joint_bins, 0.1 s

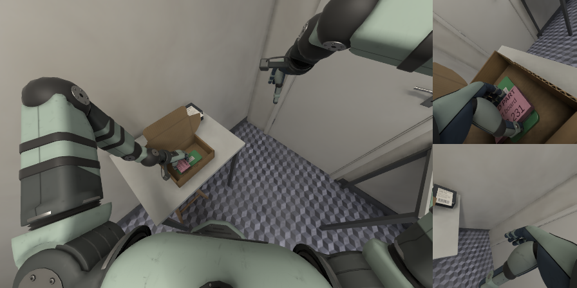R joints 152 21 50 98 57 -19 -16, 534 -132 405, 0 0 -100, 100 0 0, 81, tips 13 -10 103, 18 89 104, 3 90 105, -11 90 102. L joints 118 25 -4 119 -26 19 -70, 423 211 35, -2 1 -100, -78 63 2, 50, tips 13 -9 105, 18 -70 105, 4 -71 105, -10 -72 102. Torso joints 765. Base. Head 6 56. Camera 127 8 686, 55 6 -83, 10 -100 0

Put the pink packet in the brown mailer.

128 128 128 128 128 128 128 255 128 128 128 128 128 128 128 128 128 128 128 128 125 128 129 126 127 128 128 110 128 128 128 128 128 128 128 128 128 128 128 128 128 128 128 128 128 128
